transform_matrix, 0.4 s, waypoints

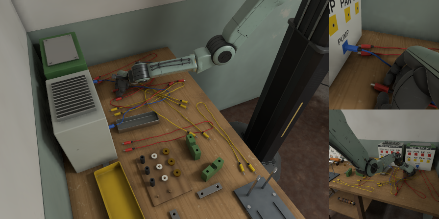R 756 -85 -2, 44 3 -90, 6 -100 0, 8, tips 22 37 128, 24 76 131, 8 52 89, -14 48 80. Base. Camera 647 813 827, -10 -66 -74, -99 15 -1
matrix: 0.896 0.062 0.440 0.756 0.056 -0.998 0.028 -0.085 0.440 0.000 -0.898 -0.002; gripper: 0.008; thumb: 0.022 0.037 0.128; index: 0.024 0.076 0.131; middle: 0.008 0.052 0.089; ring: -0.014 0.048 0.080
base: 0.000 0.000 0.000

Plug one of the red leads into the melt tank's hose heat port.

matrix: 0.896 0.062 0.439 0.756 0.055 -0.998 0.027 -0.085 0.440 0.000 -0.898 -0.003; gripper: 0.000; thumb: 0.022 0.041 0.128; index: 0.025 0.068 0.131; middle: 0.007 0.052 0.090
